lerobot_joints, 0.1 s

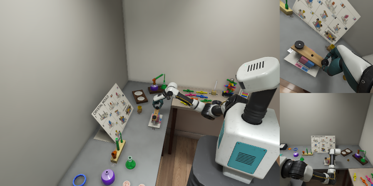R joints 20 39 96 46 -76 -8, 520 -413 108, 0 1 -100, 97 22 0, 11, tips 14 30 124, 16 67 125, 7 44 63, -10 42 56, -22 42 51. Torso joints 361. Base. Camera 180 587 974, 37 -74 -56, -90 -43 -3
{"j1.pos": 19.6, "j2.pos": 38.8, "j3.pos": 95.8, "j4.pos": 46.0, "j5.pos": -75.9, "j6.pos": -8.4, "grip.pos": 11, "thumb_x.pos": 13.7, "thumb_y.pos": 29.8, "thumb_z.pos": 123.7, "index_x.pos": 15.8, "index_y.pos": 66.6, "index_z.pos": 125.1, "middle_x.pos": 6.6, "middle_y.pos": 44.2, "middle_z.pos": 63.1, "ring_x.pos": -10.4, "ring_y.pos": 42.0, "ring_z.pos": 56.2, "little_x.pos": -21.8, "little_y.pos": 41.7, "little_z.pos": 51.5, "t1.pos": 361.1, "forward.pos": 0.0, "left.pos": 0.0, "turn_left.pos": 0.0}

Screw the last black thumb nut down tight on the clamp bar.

{"j1.pos": 18.3, "j2.pos": 34.8, "j3.pos": 98.8, "j4.pos": 32.3, "j5.pos": -77.0, "j6.pos": 6.7, "grip.pos": 0, "thumb_x.pos": 20.6, "thumb_y.pos": 70.7, "thumb_z.pos": 102.0, "index_x.pos": 22.9, "index_y.pos": 25.4, "index_z.pos": 103.0, "middle_x.pos": 6.6, "middle_y.pos": 44.3, "middle_z.pos": 63.1, "ring_x.pos": -10.6, "ring_y.pos": 42.2, "ring_z.pos": 55.8, "little_x.pos": -21.3, "little_y.pos": 41.7, "little_z.pos": 51.5, "t1.pos": 361.1, "forward.pos": 0.1, "left.pos": 0.0, "turn_left.pos": 0.0}
